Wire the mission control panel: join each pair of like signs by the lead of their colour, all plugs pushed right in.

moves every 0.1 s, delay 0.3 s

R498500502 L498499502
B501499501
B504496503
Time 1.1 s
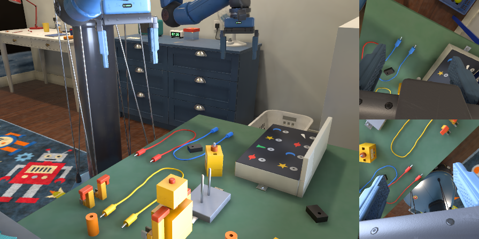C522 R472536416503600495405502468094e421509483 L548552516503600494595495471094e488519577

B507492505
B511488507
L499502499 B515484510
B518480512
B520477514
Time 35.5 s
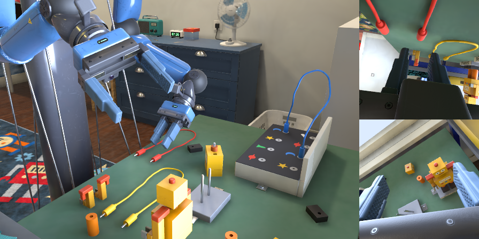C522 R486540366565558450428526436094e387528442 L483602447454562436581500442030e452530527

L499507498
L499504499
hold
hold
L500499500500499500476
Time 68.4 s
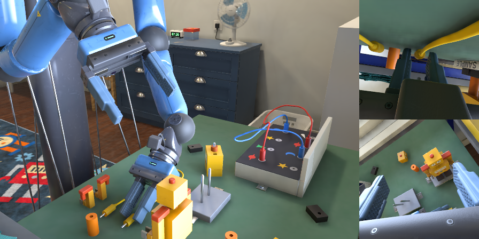C522 R486542366556571457424523439094e397538434 L473608379457555429586500448024e478535487

hold
hold
L500491501
L502481502
L506468506
L510458510
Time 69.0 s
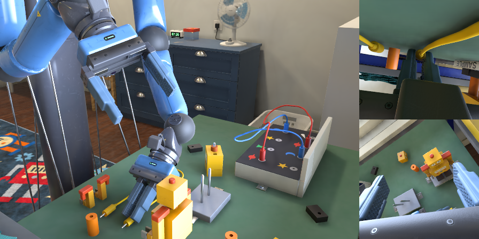C522 R486542366556571457424523439094e397538434 L473608379457556429586500448012e478535488

L515455515499501497500
L519456519497501494500
L521462521496501490500
L521468522495502486500
L520472522495502483500
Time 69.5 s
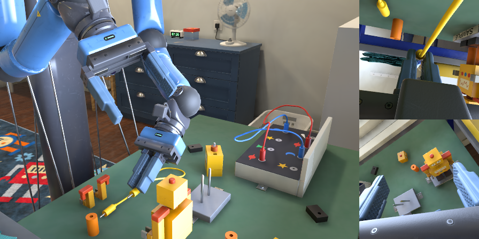C522 R486542366556571457424523439094e397538434 L479587385459556429585497448012e474538502

L519475523495502482500
L519477524496503482500
L519478524497503482500
L519479525498503482500
L519480527498503483500
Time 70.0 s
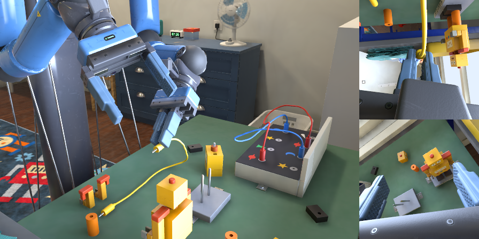C522 R486542366556571457424523439094e397538434 L490571398473560425578468447012e469539515

L519481528499504482500
L519481528500504482500
L519481529501504482500
L519482530502504482500
L520483530503504483500
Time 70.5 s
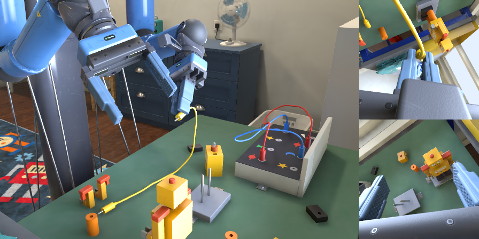C522 R486542366556571457424523439094e397538434 L501559413490564424559442443012e463539524

L520484531504504483500
L521484532504504483500
L522485532505505483500
L523486532506505483500
L525488532507505483500
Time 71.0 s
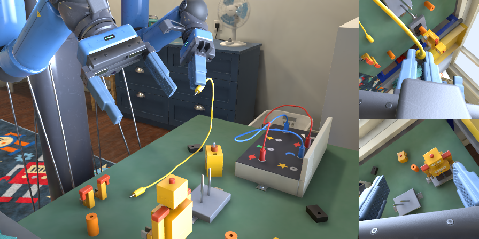C522 R486542366556571457424523439094e397538434 L512549430506568427532430437012e456537528

L527489532508506484500
L529490531508506485500
L532494529509506485500
L535498526510506485500
L539503520510506486500
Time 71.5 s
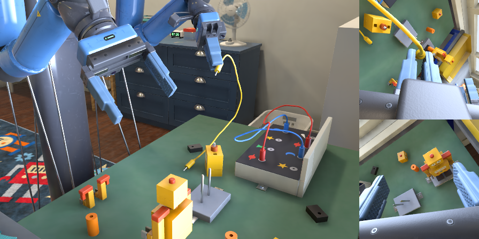C522 R486542366556571457424523439094e397538434 L525542449521573435503433426012e453538524

L541508515510507487500
L541515509511507487500
L539522503512507488500
L535528498513507489500
L531531495513507489500
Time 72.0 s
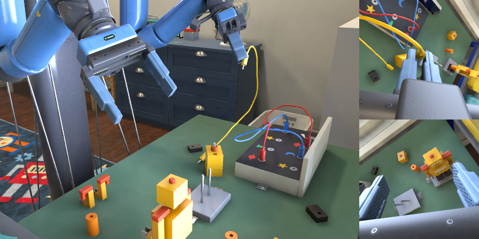C522 R486542366556571457424523439094e397538434 L546543461534576445477450416012e463539517

L526535494513508489500
L522539494513509490500
L518543494513508492500
L514546494513508493500
L510547495510506495500
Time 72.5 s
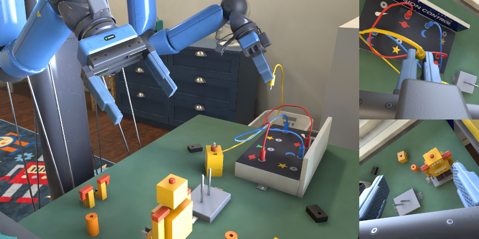C522 R486542366556571457424523439094e397538434 L563561459543581459456479413012e470539514

L507546496506504497500
L503536498503502498500
L500525499
L499516500
L499509500
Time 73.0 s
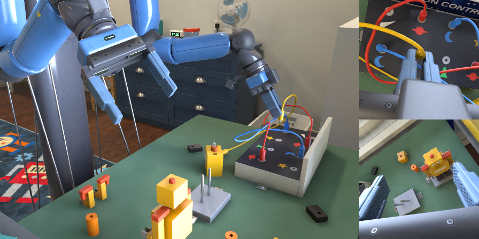C522 R486542366556571457424523439094e397538434 L570585457546583469445499416012e472539513

hold
hold
L500500500
hold
hold
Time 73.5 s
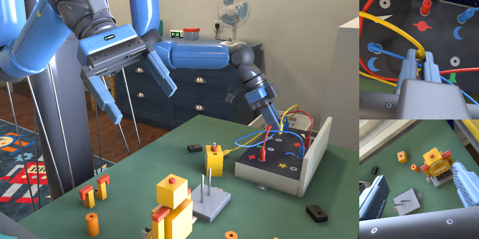C522 R486542366556571457424523439094e397538434 L570591457547583469445500416012e472539513

hold
hold
hold
hold
L500501500
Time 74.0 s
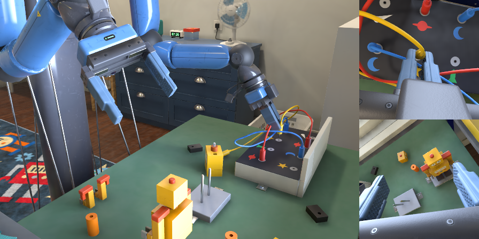C522 R486542366556571457424523439094e397538434 L570592457547583469445500416012e472539513

L500502500
L500502500
L500502500
L500503500
L500504500
L500504500
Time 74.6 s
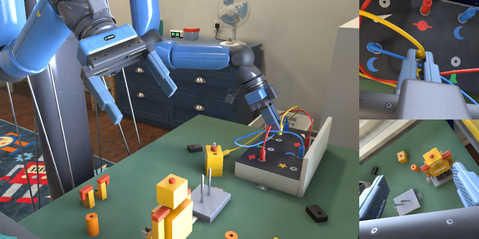C522 R486542366556571457424523439094e397538434 L570592457547583469445500416012e472539513

L500503500
hold
L500501500
hold
hold
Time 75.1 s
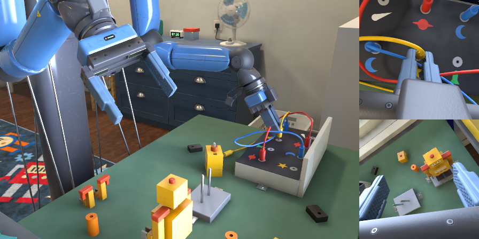C522 R486542366556571457424523439094e397538434 L570594457547583469445500416012e472539513

L500502500
L500504500
L500506500
L500507500
L500507500
L500508500
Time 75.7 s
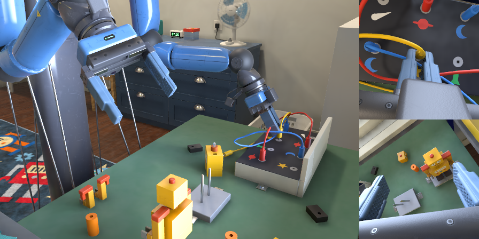C522 R486541366556571457424523439094e397538434 L570595457547583469445500416012e472539513

hold
hold
hold
L500508500
L500510500
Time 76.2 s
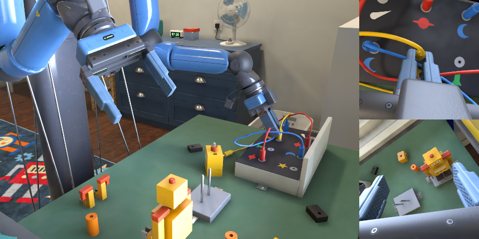C522 R486541366556571457424523439094e397538434 L570596457548582469445500416012e472539513

L500511500
L500510500
hold
L500508500501500502500
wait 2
L500505500500500501518
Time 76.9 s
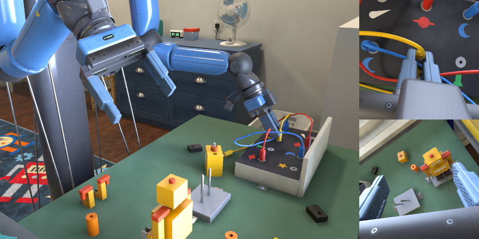C522 R486541366556571457424523439094e397538434 L570597457548582468445500416012e472539513

L500502500
hold
L500500500
L497495501
L495487502
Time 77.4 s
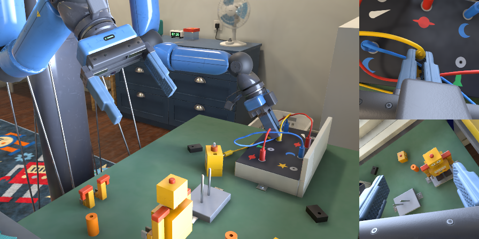C522 R486542366556571457424523439094e397538434 L570597457547582469445500416019e472539513

L491477504497499502500
L489471505494497504500
L490477504491495507500
L493484501489493510500
R500500500 L494488500489493512500
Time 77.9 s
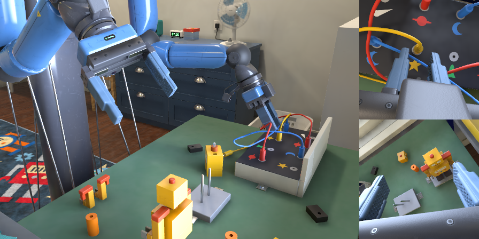C522 R486542366556571457424523439094e397538434 L566588458545582466447494415030e468539515

L493489500489493512500
L492489499489493513500
L491489499490493514500
L491490499492493514500
L489491499493493514500
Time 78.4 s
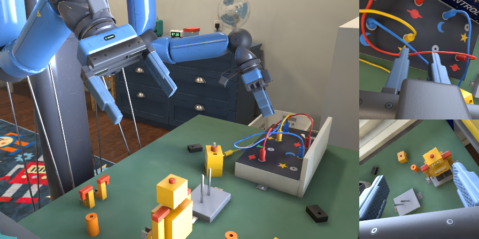C522 R486542366556571457424523439094e397538434 L562581459532582454464466414030e469539515

L488493498493493515500
L487495497494493516500
L486497497496493516500
L485499497497493516500
L485501497497493517500
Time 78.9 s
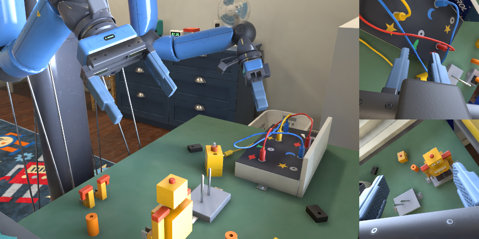C522 R486541366556571457424523439094e397538434 L556576458516582445488446416030e471539514

L486502497498493517500
L486504498500493516500
L486506498501493516500
L488508498502493517500
L489509499503493517500
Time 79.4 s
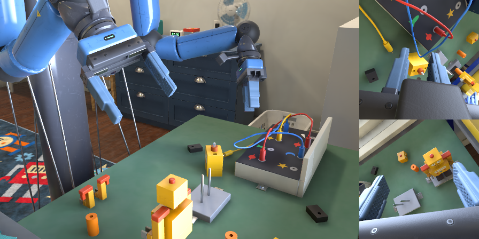C522 R486542366556571457424523439094e397538434 L548577456498582443518444419030e473539513

L491510499504493516500
L492511499505493516500
L492511500506493515500
L492511500507493515500
L493512500508493515500
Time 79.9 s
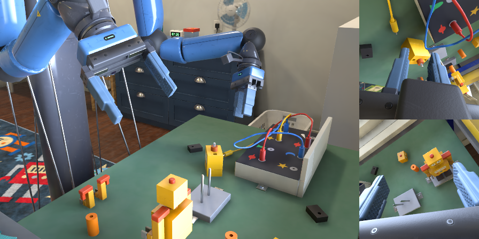C522 R486542366556571457424523439094e397538434 L542582455479582446545459421030e478539512

L494512500509493514500
L495512500510493513500
L495513500510493512500
L495515499508494509500
L495516499505497505500
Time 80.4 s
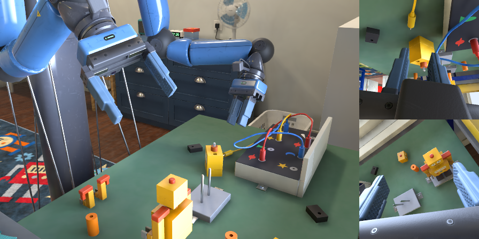C522 R486542366556571457424523439094e397538434 L538589455463582455563487424030e485538509

L496513499503499502500
L498509499
hold
hold
hold
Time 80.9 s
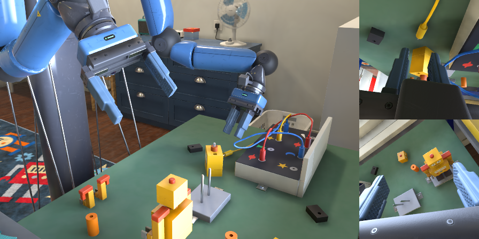C522 R486542366556571457424523439094e397538434 L536596455458582461568500427030e487537507

L499507499
L498514498500499500494
L498519497
L498520496
L498518497
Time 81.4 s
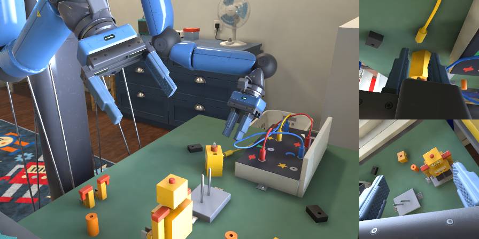C522 R486542366556571457424523439094e397538434 L535600454458582460569500427030e487537507

L498514498
L498508499
L499504500
hold
hold
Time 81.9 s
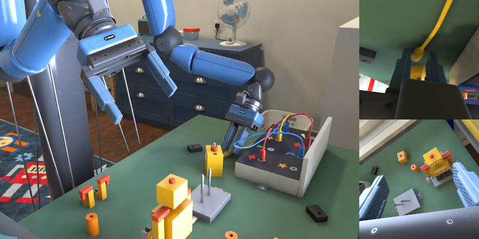C522 R486542366556571457424523439094e397538434 L535608453458582460569500428024e489537506

L500500500500500500476
hold
hold
hold
hold
hold
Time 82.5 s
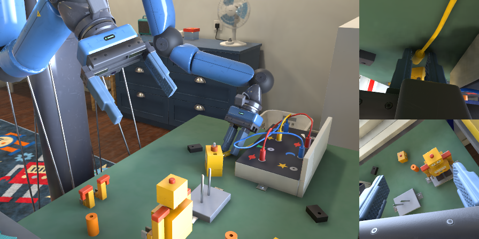C522 R486542366556571457424523439094e397538434 L534609453458582460569500428014e489537506

L500492500
L500482500500500499500
L501471500501501494500
L502463501502503489500
L503462501503504486500
L505466499503504484500
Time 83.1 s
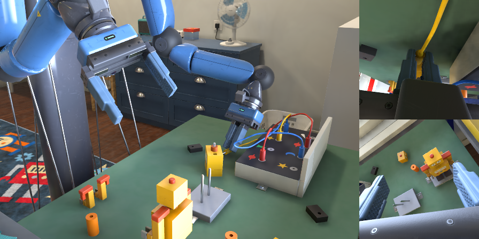C522 R486542366556571457424523439094e397538434 L535604453460583461569499428013e485538507

L507469498504505483500
L508469496505505483500
L510469493505505483500
L511471490505505483500
L514474486505505483500
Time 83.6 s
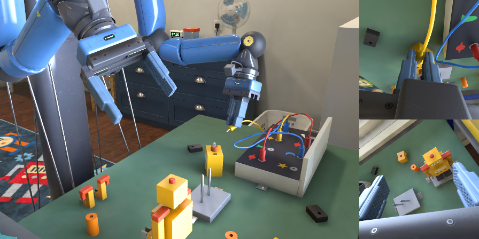C522 R486542366556571457424523439094e397538434 L537584452484594469560485422013e478539510

L516476483506505483500
L518478479507505483500
L519482477507505484500
L520486476507505484500
L520488475507505484500
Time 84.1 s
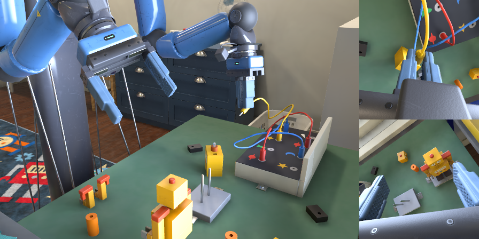C522 R486541366556571457424523439094e397538434 L545569445513597480546476414013e480538505

L519492474507505484500
L519496473508505484500
L519501473508504484500
L518506474508504484500
L516513478509504484500
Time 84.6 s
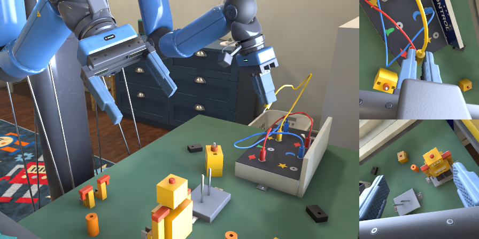C522 R486542366556571457424523439094e397538434 L556563431541591491530478407013e485536494

L514520482509504484500
L511525486510504484500
L508528490510504485500
L506533494509503486500
L504536497509502487500
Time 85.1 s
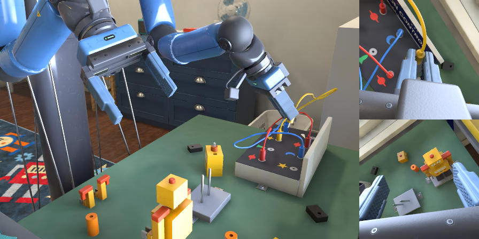C522 R486542366556571457424523439094e397538434 L565570419566575502517488402013e486533485

L502531498506502492500
L501525500502501497500
L500517501
L499510501
L500504501
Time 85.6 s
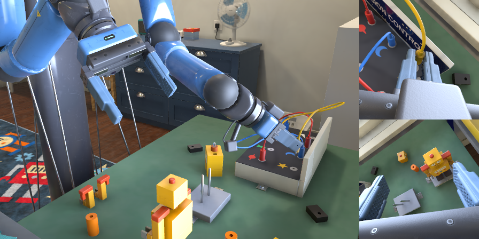C522 R486542366556571457424523439094e397538434 L568586416581558509511500401013e487530479

L500501500
hold
hold
hold
L500501500501500499500
L500503500501499498500
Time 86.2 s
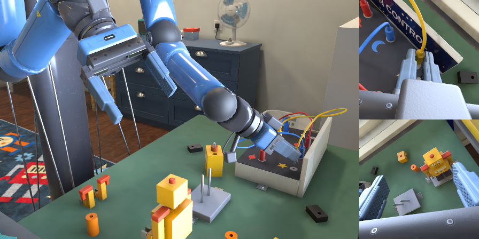C522 R486542366556571457424523439094e397538434 L568590416581558509511500401013e487530478

L500504500
L500505500
L500506501
L500506501
L499507501
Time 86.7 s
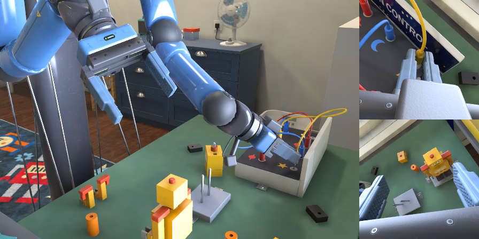C522 R486542366556571457424523439094e397538434 L568592416582556510512501401013e488529476

L499507500
L500508500
L500508500
L500510500
L500512501
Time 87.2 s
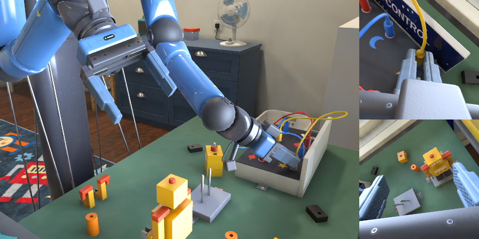C522 R486541366556571457424523439094e397538434 L568595416582556511512501401013e489528474

hold
hold
hold
L500504501500500502517
L500501500500500501500
hold
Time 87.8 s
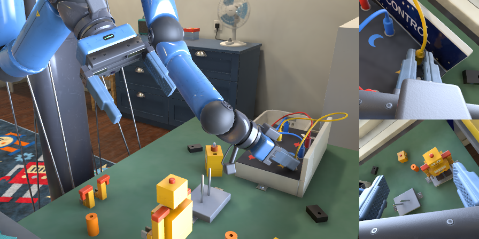C522 R486541366556571457424523439094e397538434 L568596416583555510512500401013e489527473

L499500500
L496493500
L491485500
L484473501
L480462502
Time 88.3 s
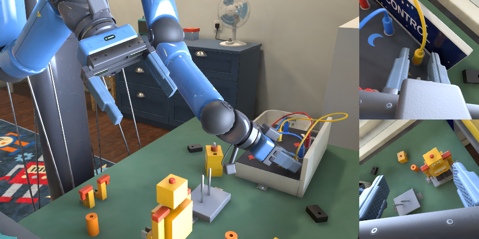C522 R486542366556571457424523439094e397538434 L567595415583555510512500401030e488528475

L479455504
L480452506500500501500
L481452509
L482452512500499501500
L482453516500499502500
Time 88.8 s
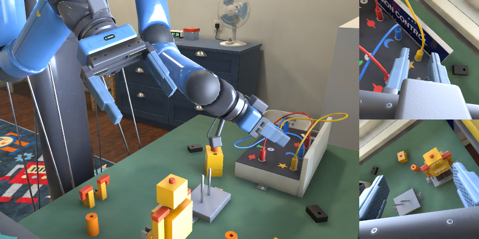C522 R486541366556571457424523439094e397538434 L557574417582556510512500401030e480534486

L481456521
L476464527501500501500
L471474531501499502500
L468489535500499501500
L467505536500499501500
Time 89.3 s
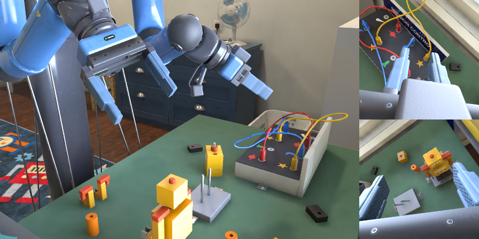C522 R486542366556571457424523439094e397538434 L546550427580559509512500401030e475537495

L469520534500499501500
L473529530500500501500
L481527522500500501500
L488521513
L493514507
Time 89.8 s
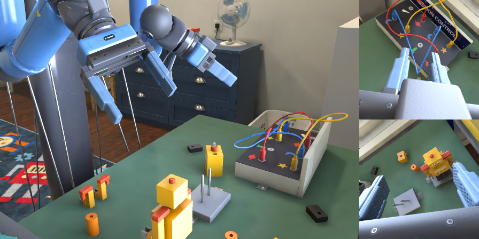C522 R486541366556571457424523439094e397538434 L528555445579561509512500401030e469539516

L496508504
hold
hold
L500500500
hold
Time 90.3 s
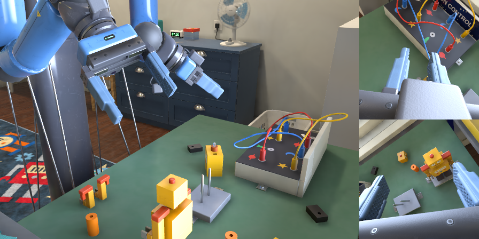C522 R486542366556571457424523439094e397538434 L524562449578562510512500401030e468539522

hold
hold
hold
hold
hold
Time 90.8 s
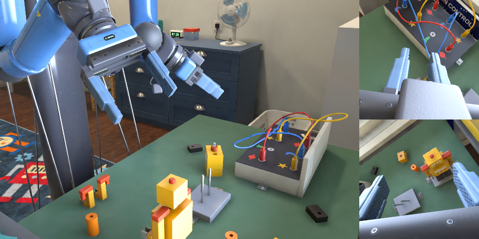C522 R486542366556571457424523439094e397538434 L524562449578562510512500401030e468539522

hold
hold
hold
hold
hold
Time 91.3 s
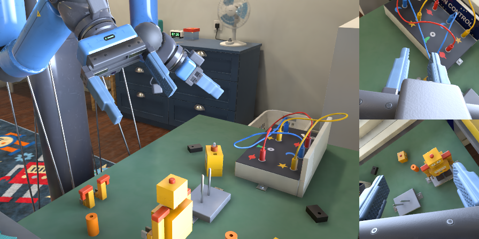C522 R486542366556571457424523439094e397538434 L524562449578562510512500401030e468539522

done
